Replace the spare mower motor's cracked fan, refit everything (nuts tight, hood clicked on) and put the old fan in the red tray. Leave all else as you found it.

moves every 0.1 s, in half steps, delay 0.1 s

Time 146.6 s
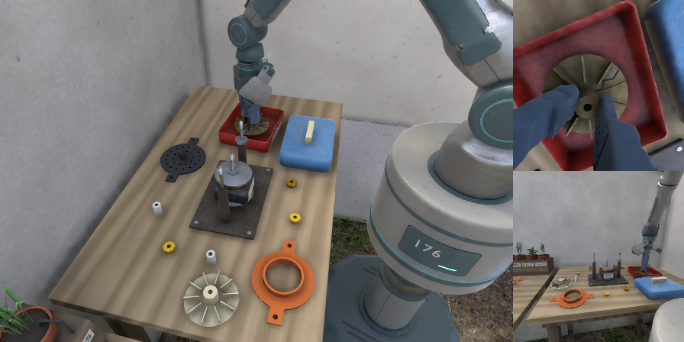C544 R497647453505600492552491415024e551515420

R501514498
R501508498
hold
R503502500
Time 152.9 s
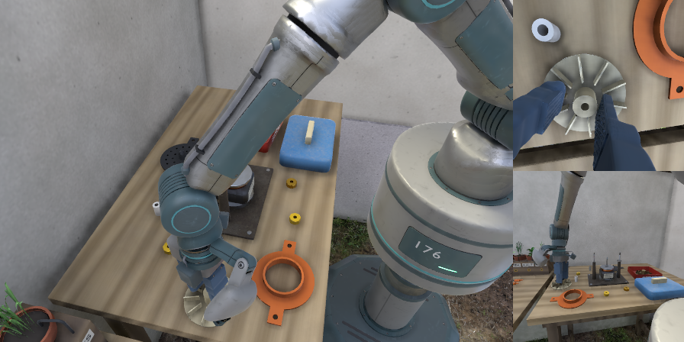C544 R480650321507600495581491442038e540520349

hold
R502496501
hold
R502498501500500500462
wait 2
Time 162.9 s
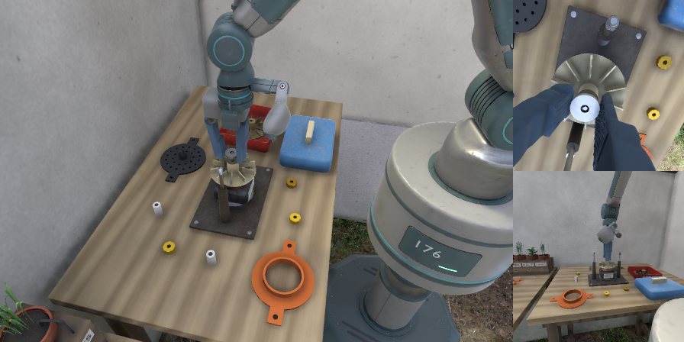C544 R489624388500600500597500477028e560497382

R503516500
R503508500
hold
hold
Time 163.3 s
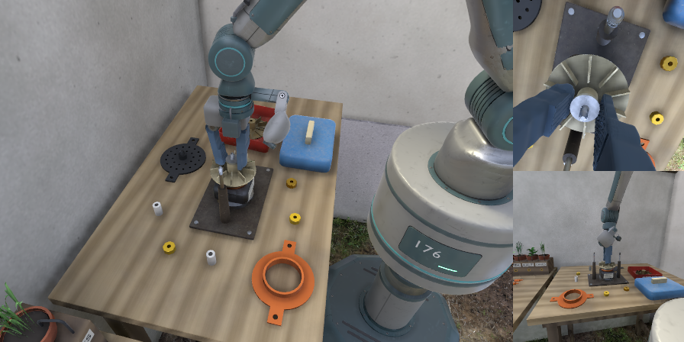C544 R489628388500600500597500477028e558498382

R502500501500500500512
hold
hold
hold
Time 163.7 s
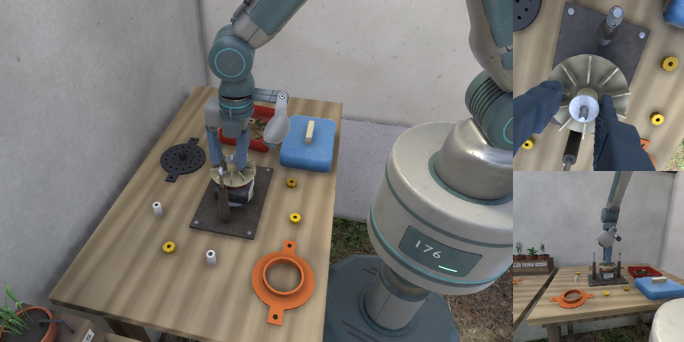C544 R489629388500600500597500477040e558498382

R503496500
R506492499
R507482501
R506466499
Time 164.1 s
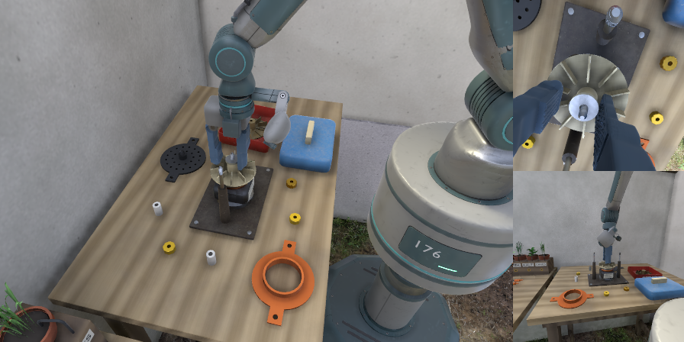C544 R489628388500600500597500477040e558498382

R504452501
R502444501
R510452503500494500500
R524470509498482499500
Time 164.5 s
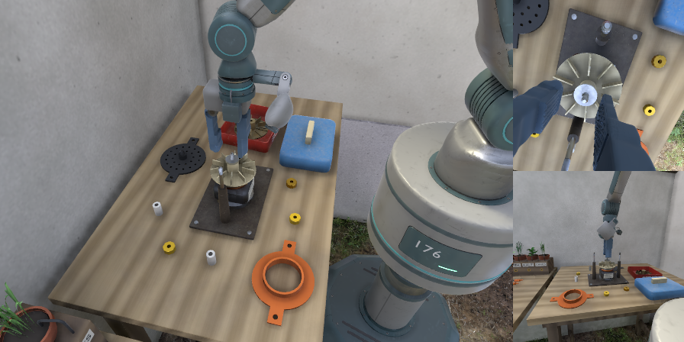C544 R489618388500600500597500478040e564494382

R549486519500464497500
R577496529500444497500
R596510537501430496500
R602530539501426496500
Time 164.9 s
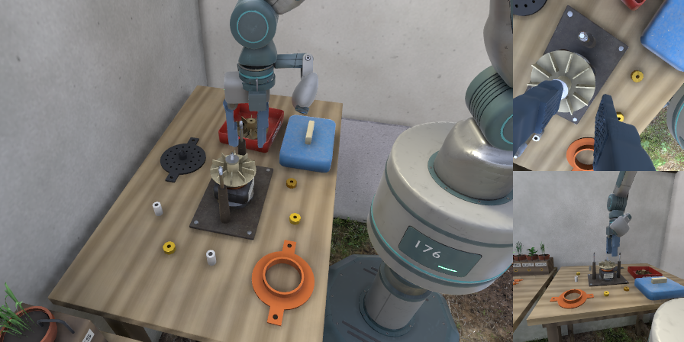C544 R502616392501600500599499510040e572490383

R593554537501430496500
R580576531503440497500
R558588524503454497500
R539594516503470497500
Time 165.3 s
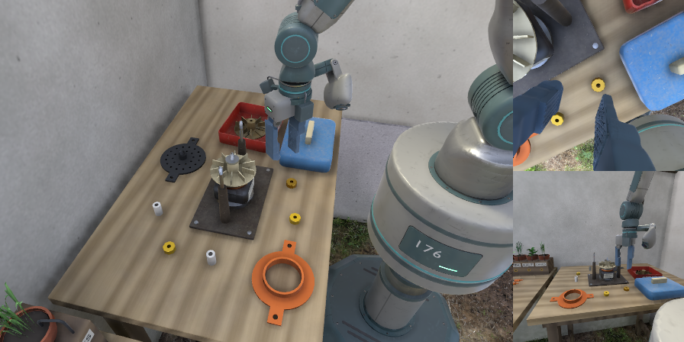C544 R520630400503600502583496556040e576489386

R522582508501484498500
R512558502
R506532502
hold
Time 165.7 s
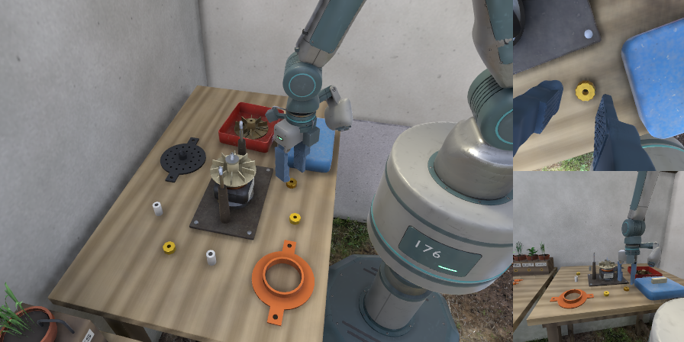C544 R524646401504600503576495565040e564495389

hold
hold
R503498500
R503506500
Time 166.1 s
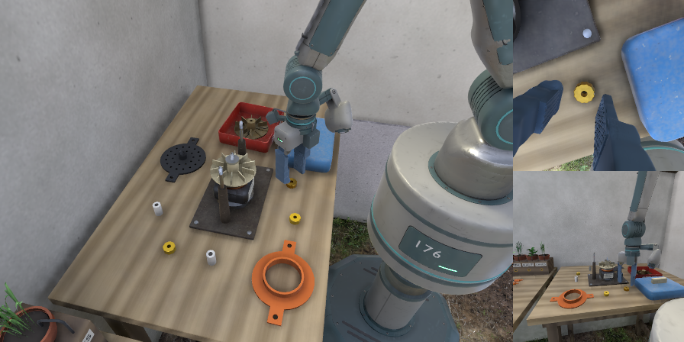C544 R524646401504600503576495564040e562496390

R500518500
R500526500
R500528500
R501524498
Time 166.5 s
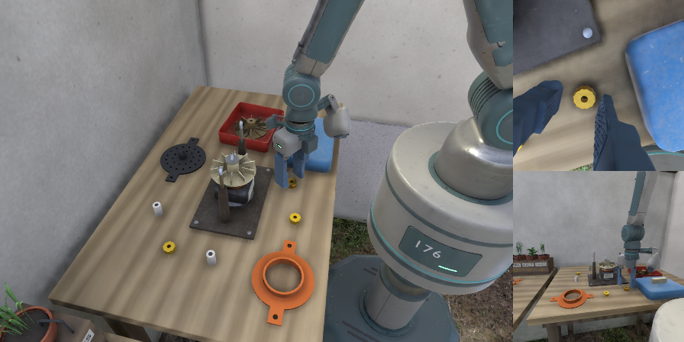C544 R524651401504600503576495564040e559498390

R503518500
R502512501
R500506500
R500502497
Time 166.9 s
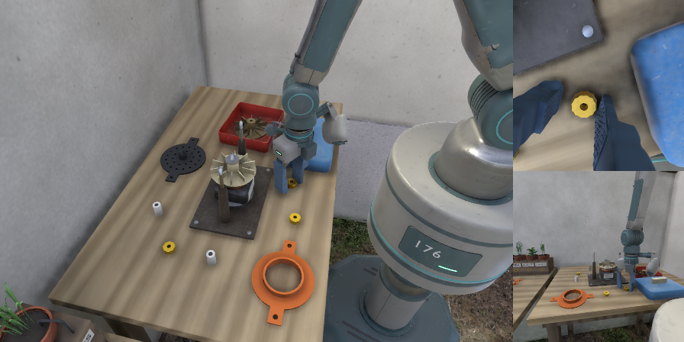C544 R524655401504600503576495564040e555501391

R501500498
hold
hold
R503500500500500500460
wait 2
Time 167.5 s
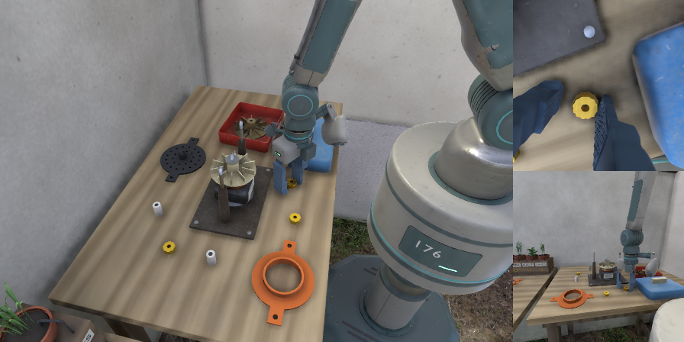C544 R523655401504600503576495564040e554502391

hold
hold
hold
R503490500
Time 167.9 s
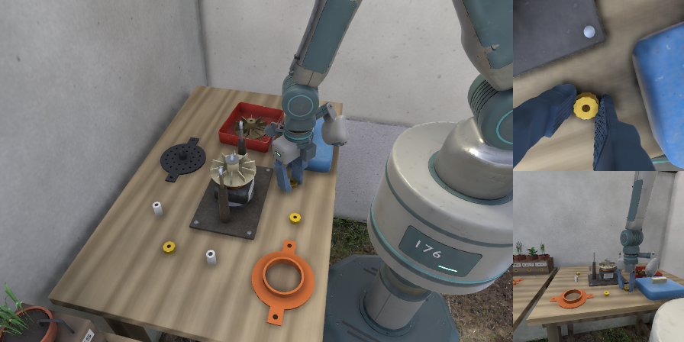C544 R523656401504600503577495564026e554502391

R503472500
R500444500500498500500
R498416499
R491400498500494500500
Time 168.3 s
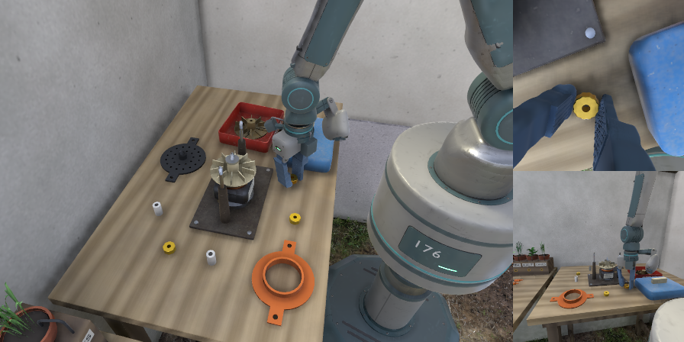C544 R523650401504600503576495565026e559498390

R481392495500490500500
R464396491500484500500
R444404486498476499500
R424424482498466499500
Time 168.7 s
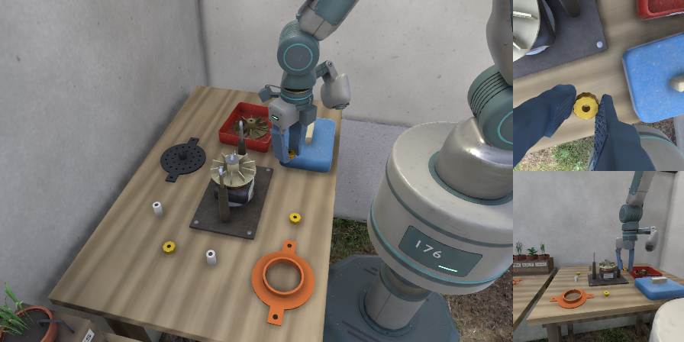C544 R520630400503600504572495569026e575489385

R407448479500460500500
R401474476499456502500
R404496476499458502500
R421508483499466502500
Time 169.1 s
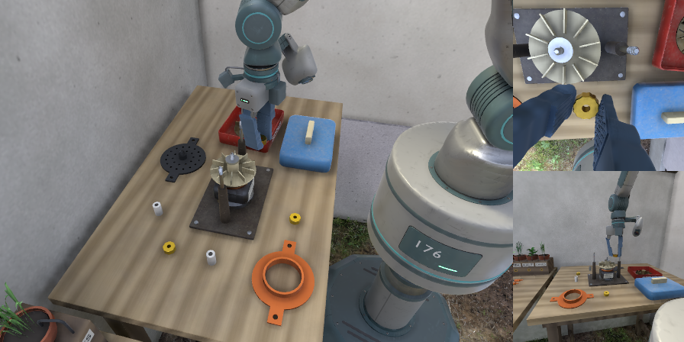C544 R499616395503600505548494587026e571491383

R448512488500476503500
R472508493500486503500
hold
hold
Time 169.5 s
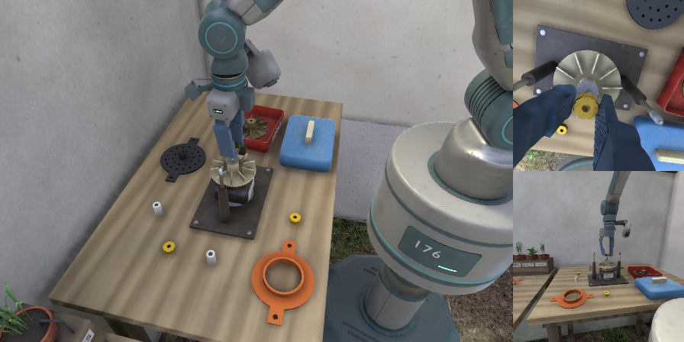C544 R486618392502600505530494595026e561496382

R503498503499500502500
hold
hold
R503504500
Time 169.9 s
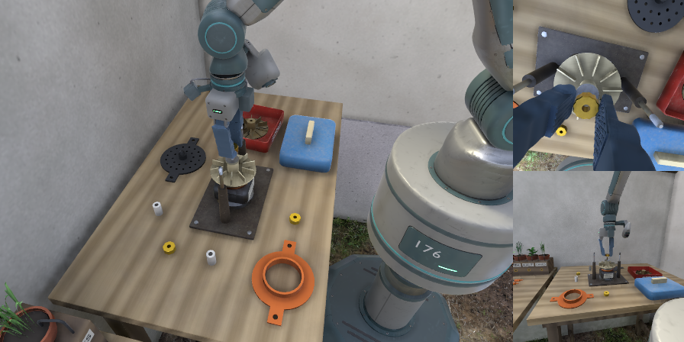C544 R486618392501600505530495595026e561496382

R503512500
R503516500
R503516500
R503514500
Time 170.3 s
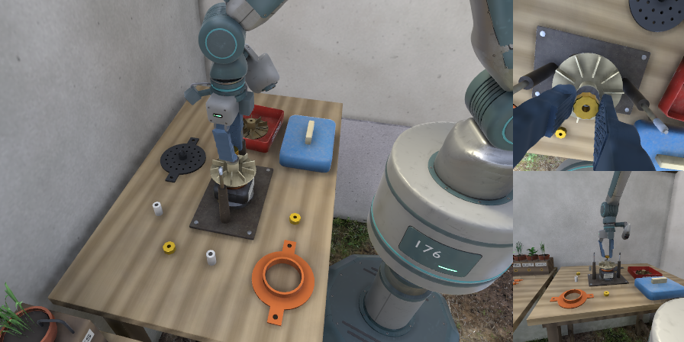C544 R486621392502600505530495595026e560497382

R502510501
R502504501
hold
hold
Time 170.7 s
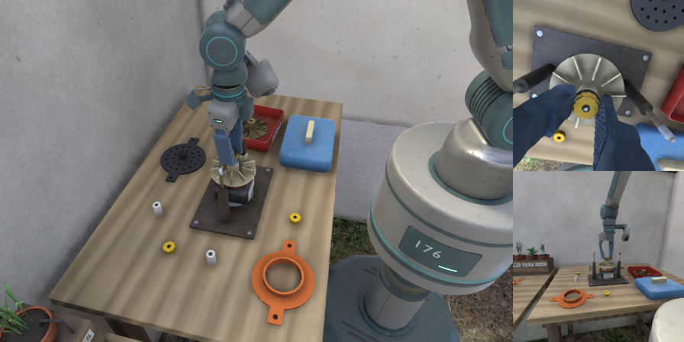C544 R486623392501600505530495595026e558498382

R506500499500528500500
R508500496500562500500
R511500493500588500500
R512500492500606500500
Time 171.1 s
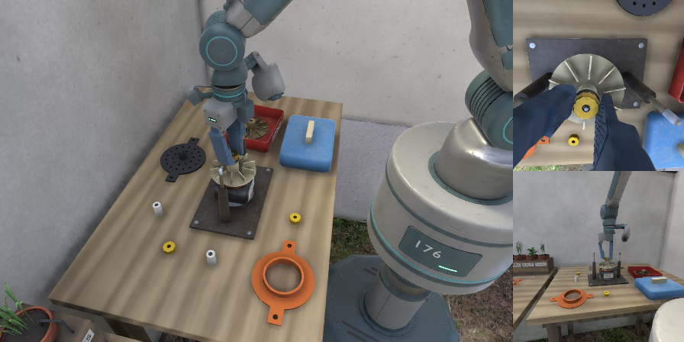C544 R487623391503600505557495582026e558498382

R510500488500614500500
R509500486500616500500
R506500487500616500500
R501500486500616500500
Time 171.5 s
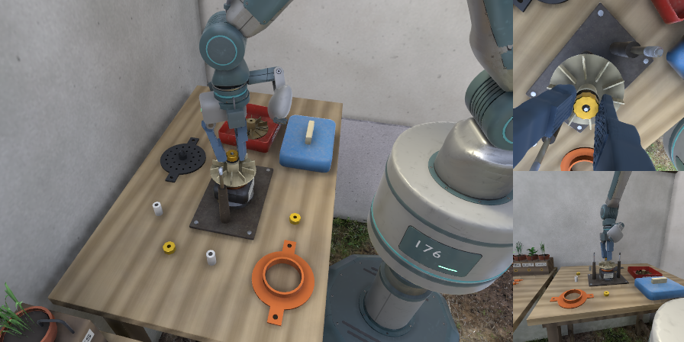C544 R489624389505600501599495511026e558498382

R499500486500614500500
R497500487500616500500
R494500488500616500500
R492500491499616502500
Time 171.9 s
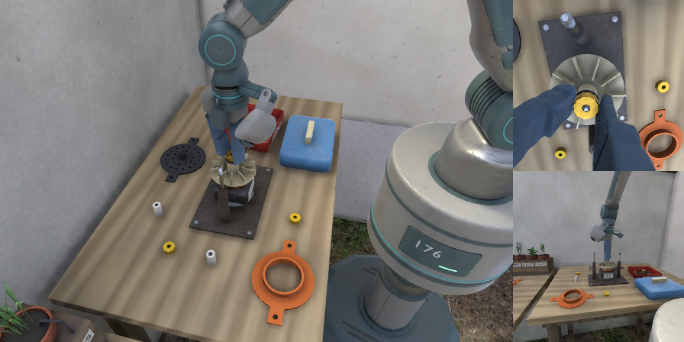C544 R488624387504600498580495440026e558498382

R491500492499616502500
R488500496500616500500
R488500498500614500500
R489500501500614500500
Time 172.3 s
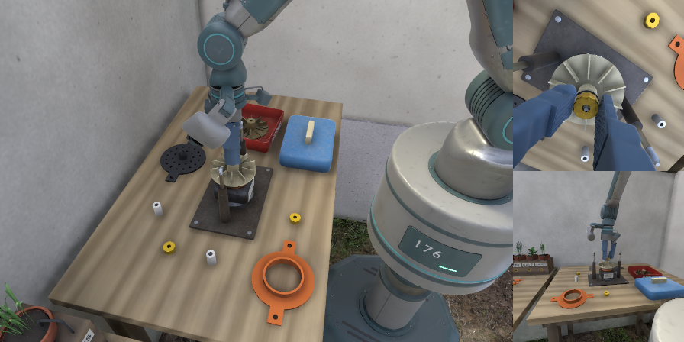C544 R485624385501600495506495400026e558498382

R489500504502616501500
R491500508502616501500
R492500509502616501500
R496500512500616500500
